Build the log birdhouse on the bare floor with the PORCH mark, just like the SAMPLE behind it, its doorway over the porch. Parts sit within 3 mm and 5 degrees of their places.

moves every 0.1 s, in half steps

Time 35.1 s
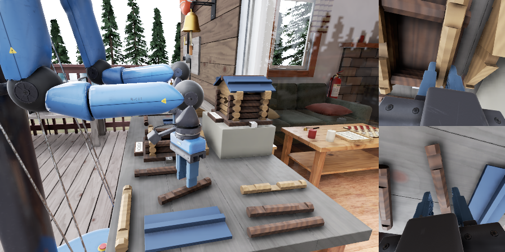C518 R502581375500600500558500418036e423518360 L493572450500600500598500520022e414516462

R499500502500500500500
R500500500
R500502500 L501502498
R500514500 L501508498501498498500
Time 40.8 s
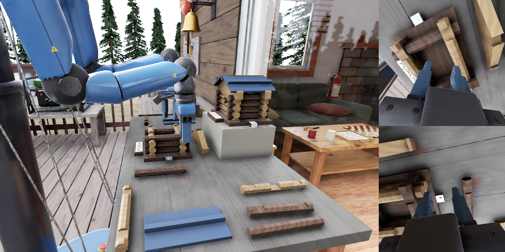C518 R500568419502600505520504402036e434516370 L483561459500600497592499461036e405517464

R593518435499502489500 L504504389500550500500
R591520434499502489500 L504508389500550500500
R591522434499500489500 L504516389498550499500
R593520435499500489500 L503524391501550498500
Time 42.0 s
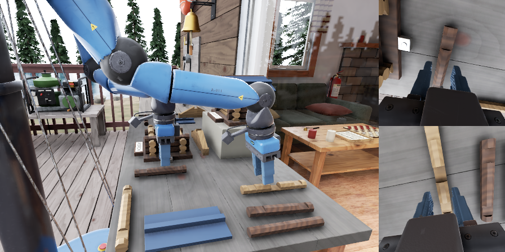C518 R557581379520598504519500402036e468503366 L484581400500600500522500402036e420513447

L498502499
L499500502500500500500
hold
hold
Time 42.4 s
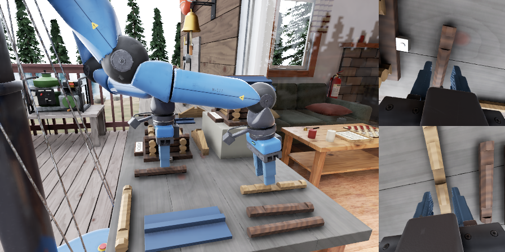C518 R557581379520598504519500402036e468503366 L483581400500600500521500402036e420513447

L500508500
L500520500
L500528500
L500530500
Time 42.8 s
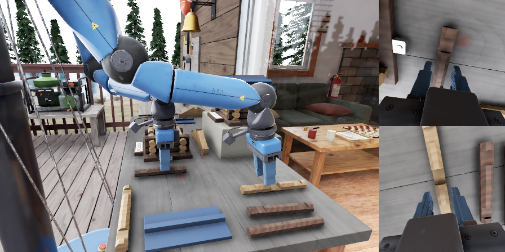C518 R557581379520598504519500402036e468503366 L483584400500600500521500402036e420513447

L500528500
L500522500
L500512500
hold
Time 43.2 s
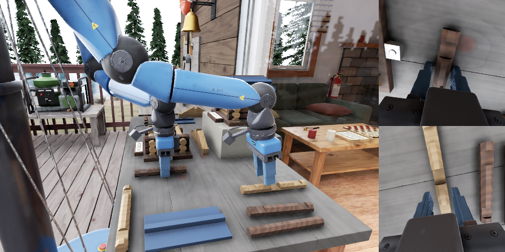C518 R557581379520598504519500402036e468503366 L483590400500600500521500402036e421512446

hold
L500500500500500500464
hold
hold
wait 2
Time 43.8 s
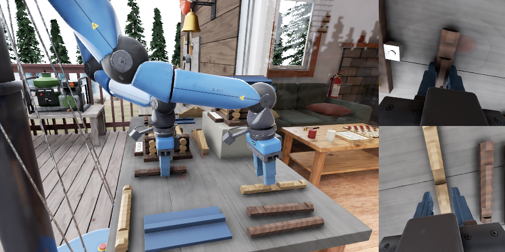C518 R557581379520598504519500402036e468503366 L484590400500600500521500402022e421512446

hold
L500494500
L500474500
L498454506
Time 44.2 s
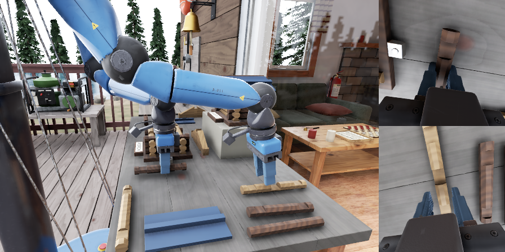C518 R557581379520598504519500402036e468503366 L484586401500600500521500402022e421512447

L497440524
L495432546
L493432569
L493434583
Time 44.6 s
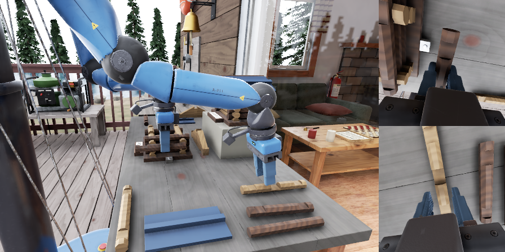C518 R557581379520598504519500402036e468503366 L483574410500600500521500402022e415515453

L495442594
L492456602
L491472607
L490486609
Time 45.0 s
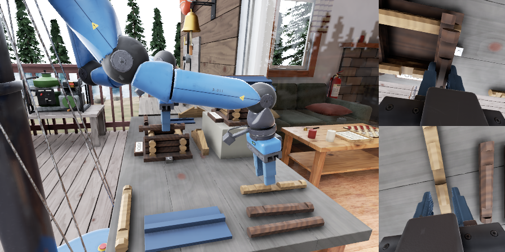C518 R557581379520598504519500402036e468503366 L481563434500600499521499402022e407517460

L490502611
L490512611
L491518607
L491522599
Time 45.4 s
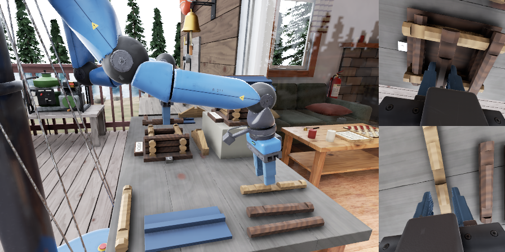C518 R557581379520598504519500402036e468503366 L479566458500600499521499402022e401518464

L494522581
L494520560
L497510532
L499502510
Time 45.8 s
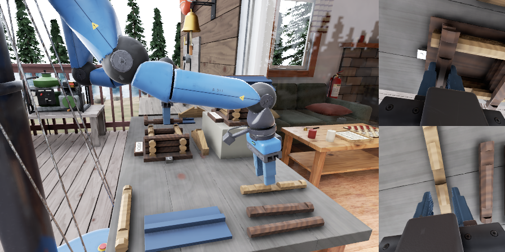C518 R557581379520598504519500402036e468503366 L478569468500600500521500402022e399518465

hold
hold
R499512502 L500510500
R499524502 L500518500
R500530500 L500518500
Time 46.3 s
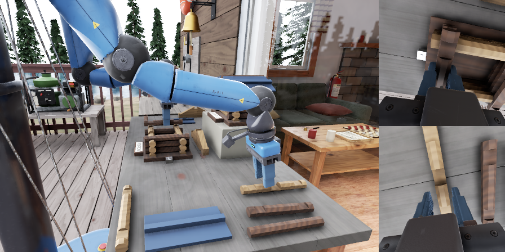C518 R557583379520598504519500402036e469502366 L478571469500600500521500402022e398518465

R500530500 L500516500
R498526499 L498514499
R498518499500500500464 L500512500500500500514
hold
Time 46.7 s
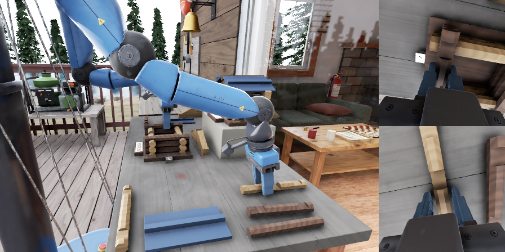C518 R557589379520598504519500402036e472500367 L478574469500600500521500402022e398518465

hold
hold
hold
hold
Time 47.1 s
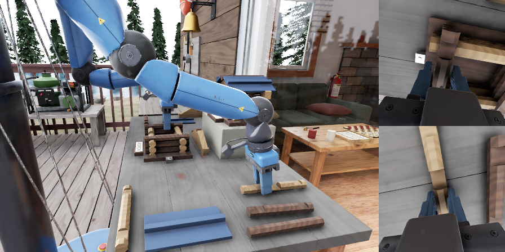C518 R557589379520598504519500402022e472500367 L478574469500600500521500402036e398518465

R500498500 L498496499
R500478500 L498476499
R495456505504500501500 L501458498498500499500
R462450525517506513500 L503452488481492503500
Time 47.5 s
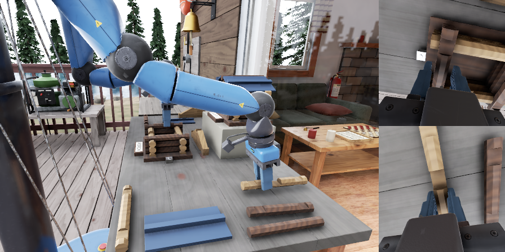C518 R557586379520598504519500402022e469502366 L478571469500600500521500402036e398518465

R429454545534514526500 L505458476461482506503
R411452558545518533500 L509464467450476507500
R406450563549518534500 L512466464446476508500
R405448565550518537500 L515468461446476508500
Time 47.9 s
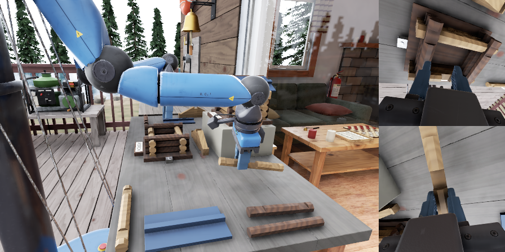C518 R539574391502595532503532405022e459508364 L480561462498594465537468413039e404517466

R405448565550518537500 L516472457446476508500
R405444565550518537500 L519474455446476508500
R405442565550518537500 L519476455446476508500
R408442564551518535500 L518478457446476508500
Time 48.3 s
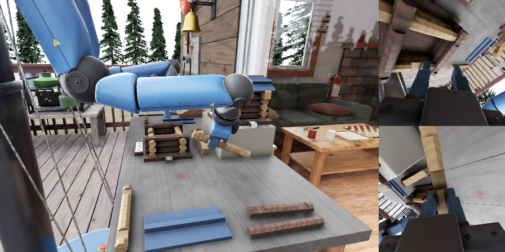C518 R518562405485575565478561424022e447513361 L484556452502572431554441440039e406517468

R408440562551518535500 L520478458446476506500
R409438560550518537500 L520478460446474506500
R411438558550518537500 L518480464446476508500
R414438557551518535500 L519482468448476508500
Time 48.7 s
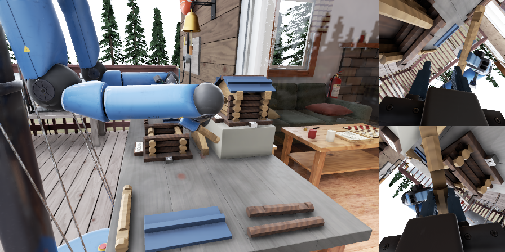C518 R499549418481542589452575454022e430517360 L488551443514539409565427479039e406517469

R418440554549516534500 L518484472450476507500
R434450544539514530500 L514488479457480505500
R450462532531512523500 L511490484468486504500
R472478517519506514500 L505494491483492501500
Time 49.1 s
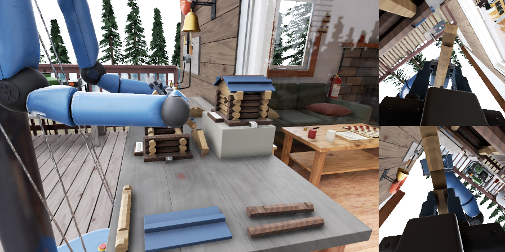C518 R484538428485511598433572482022e415518359 L492548439527510404569429512039e405517468

R493492504507502504500
hold
hold
L504500487
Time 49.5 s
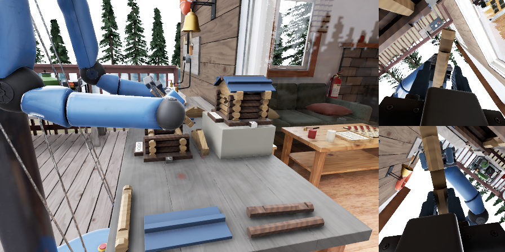C518 R483537428486507599431571485022e413518359 L492548438528507404569429515039e405517468

L507500475
L507502469
L509502469
R500500500 L507502475
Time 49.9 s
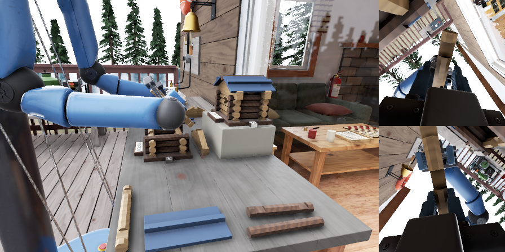C518 R483537428486507599431571485022e413518359 L494548432528507404569429515039e405517467

L505500483500500500461
L502500492
hold
hold
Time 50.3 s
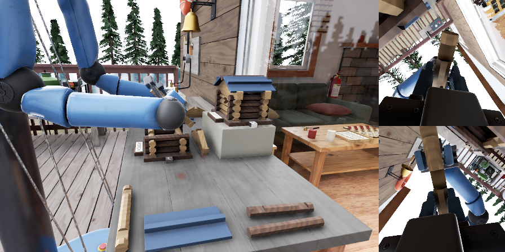C518 R483537428486507599431571485022e413518359 L494548430528507404569429515025e405517467

hold
hold
R500500500500500500514
hold
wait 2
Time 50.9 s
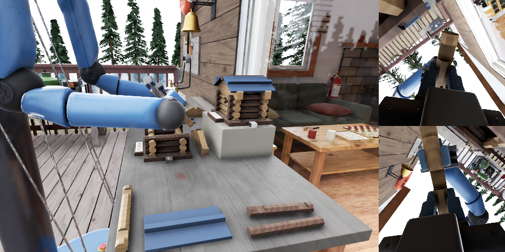C518 R483537428486507599431571485022e413518359 L494548430528507404569429515022e405517467

hold
hold
R499498496
R502498478 L497498512
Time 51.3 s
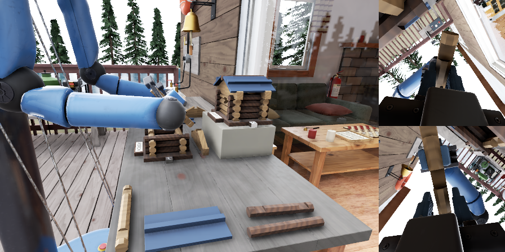C518 R483537427486507599431571485036e413518359 L494548430528507404569429515022e405517467

R505500458498502501500 L491498525502498501500
R505512443484506504500 L486502536514494510500
R499526437467510507500 L480504540526488518500
R494538432454514510500 L474506542537482525500
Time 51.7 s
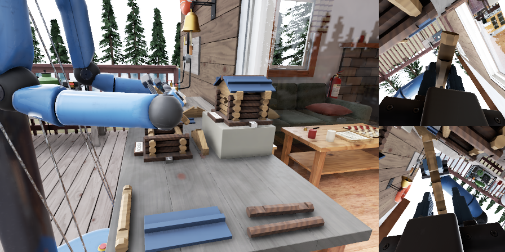C518 R484541415491524597427565477036e410517359 L491549438533524409575434510022e400518466

R491548429447518510500 L469508543541480530500
R488556424445518512500 L465512542543480531500
R485562421444518514500 L463514542545480531500
R483566419442518513500 L462516539545478533500
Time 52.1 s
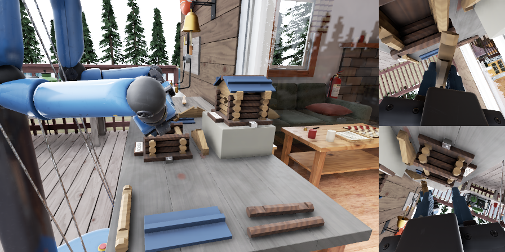C518 R481554398499560580418546465036e403516361 L483552448536560429587452504022e388517462

R480566416443520511500 L459518536545478533500
R476566414443520511500 L457522529545480533500
R472564413443520511500 L456524525545480533500
R471560411443520511500 L457526519545480533500
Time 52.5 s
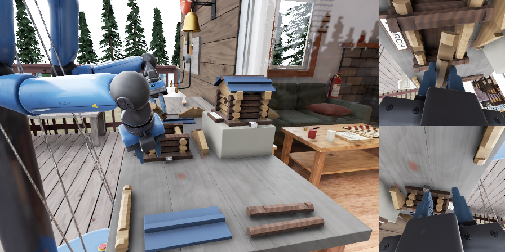C518 R476566381503585553411526463036e395515363 L475556453528585455596471505022e381516461

R469558410443520511500 L461526514543480533500
R468552412445522510500 L462530508542478535500
R469544417448522506500 L467530505539480532500
R470536427457518505500 L472528503532484526500
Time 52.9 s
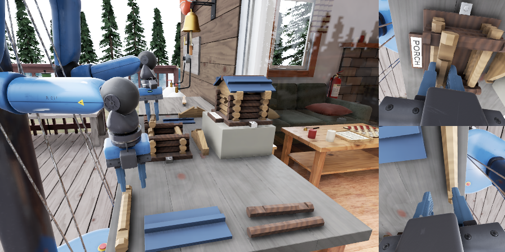C518 R468579361501599512404504474036e389513363 L466563456507599491598494516022e382517465

R475526441466514503500 L479524500526486520500
R484514467481508503500 L488514499513492512500
R495504488
R499500498498500499500
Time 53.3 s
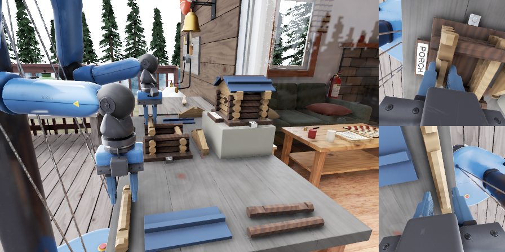C518 R465581354500600501402500478036e387512363 L463566455500600500598500521022e385517466

R500500500
hold
R500502500 L500500500
R500512500 L501506498
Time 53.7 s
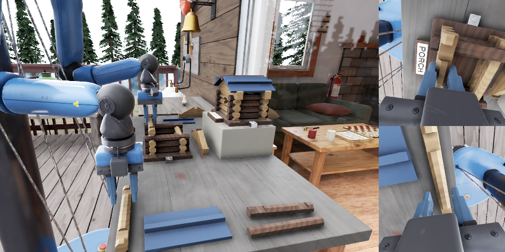C518 R465582354500600500402500478036e386512363 L463566456500600500598500521022e385517466

R501524502 L501514498
R501530502 L501516498501500498500
R500530500 L500516500
R500524500 L500514500
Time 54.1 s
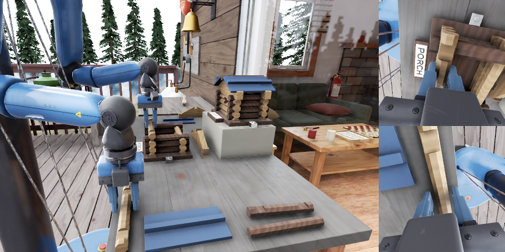C518 R465588355500600500402500478036e388512362 L463570455501600500598499521022e384517466

R500518500 L500510500
R500510500 L500506500
hold
hold
R500498500500500500464 L500500500500500500514
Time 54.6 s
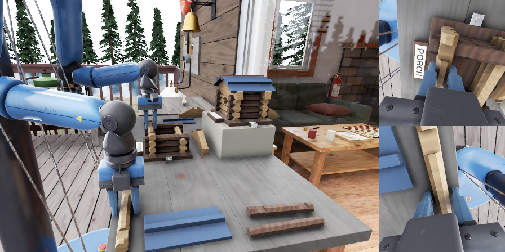C518 R466590355500600500402500478036e388512362 L464571455501600500598499521022e384517466

hold
hold
hold
hold
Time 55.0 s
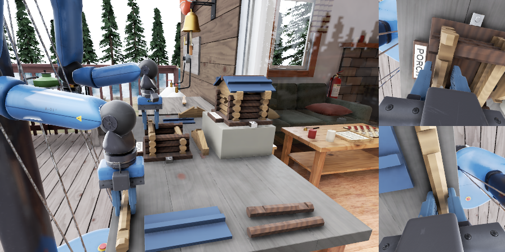C518 R466590355500600500402500478023e388512362 L464571455501600500598499521036e384517466

hold
R500496500 L500496500
R500478500 L500480500
R501458504 L499464504
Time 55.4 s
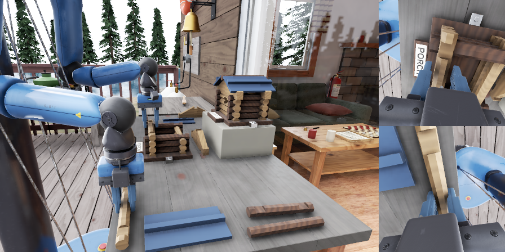C518 R466587355500600500402500478022e388512363 L464568455501600500598499521036e384517466

R506446524 L495464519
R512444547502500501500 L491472539
R516446569504500501500 L486482556
R522448585506500502500 L485490570
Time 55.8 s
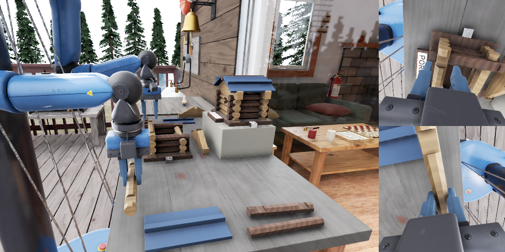C518 R468575367500600501402500478022e388512357 L461562465501600500598499521036e382517465

R524450594506500502500 L481500584
R525454598506500502500 L479506592502498501500
R528460601 L475512597
R529466604506502502500 L474516601
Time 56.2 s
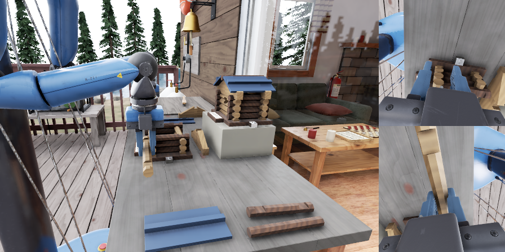C518 R474565388500600504402501478022e400515351 L456564485501600500598499522036e381516460

R528472608 L472522602
R528478608 L471526604
R528486608 L470526606
R530492608500500500500 L471528604501500502500
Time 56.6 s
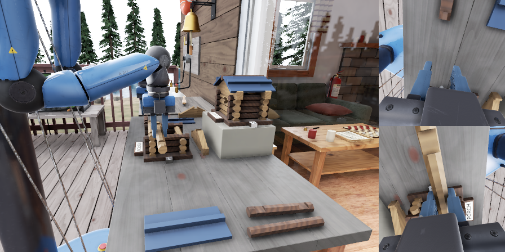C518 R480561411499600505402500479022e417518358 L450569508501600500598499522036e386517457

R530498610498500499500 L472530600
R530504610496500499500 L473530596
R530508608496500499500 L475528591
R529510606498500499500 L476528585
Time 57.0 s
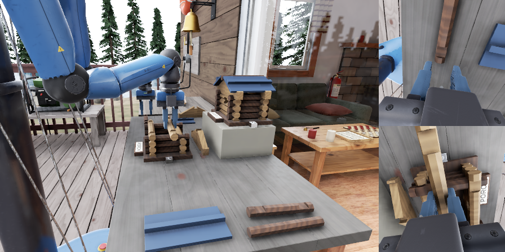C518 R486562435499600502402500479022e432516373 L444576528500600500598500522036e395518463

R528512601498500499500 L479526577
R526514592498500499500 L481522567
R522514577 L485518554
R517512559501500498500 L489512539
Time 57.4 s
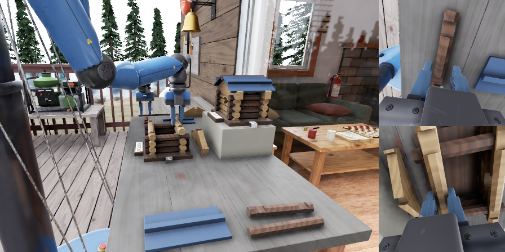C518 R491566454500600500402500479022e442510389 L440581542500600500598500522036e400517472

R510508532 L494506521
R504502509
R500498500500500500500
hold
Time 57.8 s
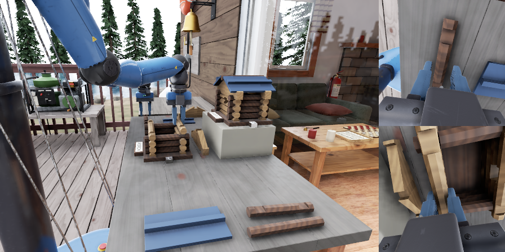C518 R492566457500600500402500479022e444508393 L440581544500600500598500522036e401517474

R501500498 L501502498
R500508500 L500512500
R499514502 L500524500
R499516502502500501500 L500530500
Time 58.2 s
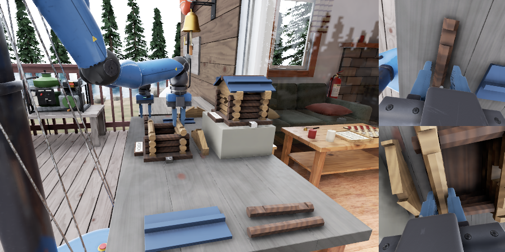C518 R492568457500600500402500479022e444508393 L440585544500600500598500522036e401517474

R500514500 L501530498
R501514498 L501524498
R500512500500500500514 L500516500500500500464
R500506500 L500508500
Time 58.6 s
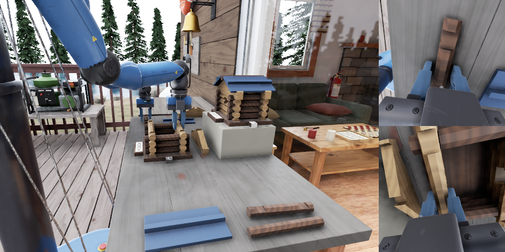C518 R492571457500600501402500479022e444508393 L440590543500600500598500522036e401517475

hold
hold
hold
hold
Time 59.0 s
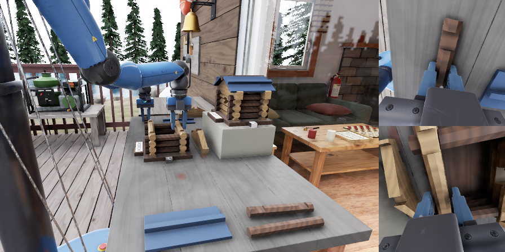C518 R492571457500600501402500479036e444508393 L440590543500600500598500522022e401517475

R500496500 L500496500
R500478500 L498478499
R501460496 L499458498
R515460475500494500500 L506452487500508500500
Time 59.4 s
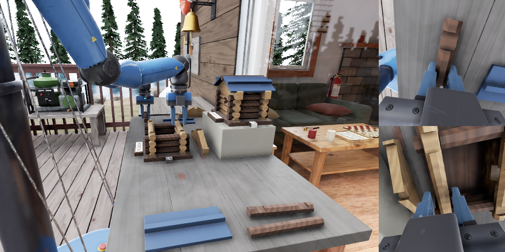C518 R492565456500600501402500478036e444508392 L440584543500600500598500521022e401517474

R530470452498486499500 L511454474500516500500
R545480434498478499500 L517458461500522500500
R554488419499472498500 L524460451500528500500
R558496410499468498500 L526464443499534502500
